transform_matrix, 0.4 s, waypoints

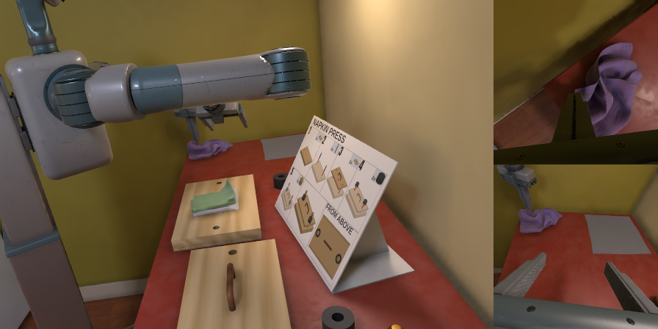R 545 17 217, 52 59 -62, 75 -66 0, 109. L 607 459 64, 10 6 -99, 53 -85 0, 2. Base. Camera -67 -1121 565, 47 81 -36, 83 -54 -14
right matrix: 0.410 0.750 0.519 0.545 0.461 -0.661 0.592 0.017 0.787 -0.003 -0.617 0.217; gripper: 0.109
left matrix: 0.843 0.528 0.104 0.607 0.524 -0.849 0.063 0.459 0.122 0.001 -0.993 0.064; gripper: 0.002
base: 0.000 0.000 0.000

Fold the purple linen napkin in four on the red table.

right matrix: 0.410 0.750 0.518 0.546 0.462 -0.661 0.591 0.017 0.786 -0.003 -0.618 0.216
left matrix: 0.831 0.550 0.081 0.616 0.548 -0.835 0.047 0.440 0.093 0.005 -0.996 0.129; gripper: 0.000
base: 0.000 0.000 0.001
